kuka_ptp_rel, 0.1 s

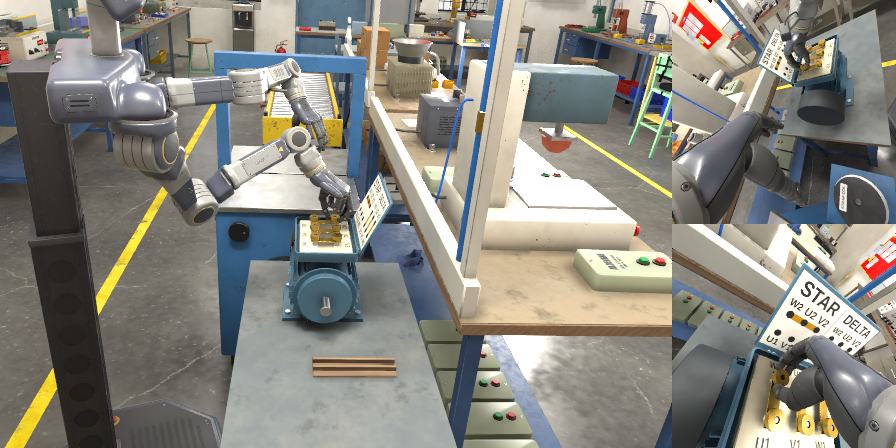R joints -55 48 42 77 -56 -85 38, 567 -40 994, -1 1 -100, 84 -54 -1, 18, tips 14 31 123, 24 64 125, 6 64 124, -9 41 57, -21 41 52. L joints -3 95 95 51 -63 -106 -113, 593 300 1092, 0 0 -100, -34 94 0, 96, tips 15 12 123, 21 -106 124, 4 -106 125, -13 -107 122, -28 -104 102. Torso joints 661. Base. Camera 10 -1350 1631, 36 83 -42, 93 -37 5

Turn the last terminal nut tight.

R: PTP_REL {A1 1.82, A2 3.92, A3 0.12, A4 -7.62, A5 -4.89, A6 -4.85, A7 13.38}
R: GRIP(2.6)
